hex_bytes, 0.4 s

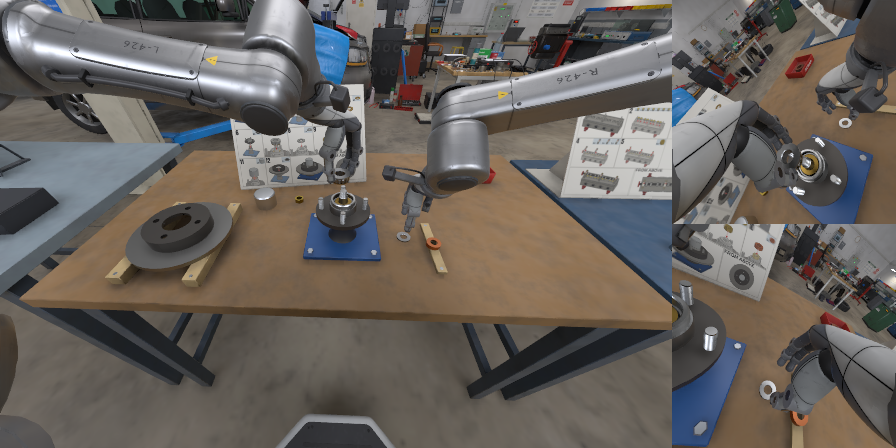R 171 348 405, -6 100 2, 29 0 96, 42, tips 14 21 134, 26 79 135, 7 80 135, -11 43 71. L 10 228 415, -1 100 0, -60 0 -80, 36, tips 14 -21 134, 26 -73 135, 7 -73 135, -12 -47 60. Base. Camera 413, 0 67 74, 100 0 0

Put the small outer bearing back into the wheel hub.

7E48018D98047E87F198D8008008008008008008008008008008008008597ED88C800800800CB3800800800800800800800800800800800800800800800
